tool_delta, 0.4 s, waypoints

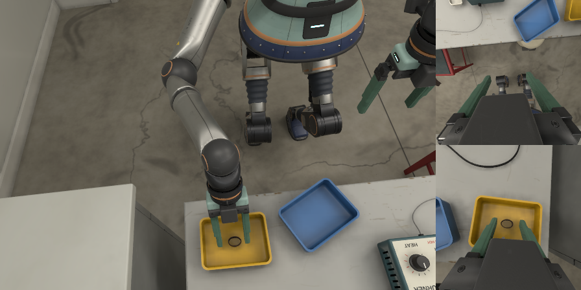R -24 662 107, 5 87 -49, -99 -1 -11, 50. L 282 469 319, 0 100 0, -100 0 -9, 80. Camera 700, -8 88 46, 100 9 0

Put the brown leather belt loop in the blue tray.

R494498514501501501500 L500500500
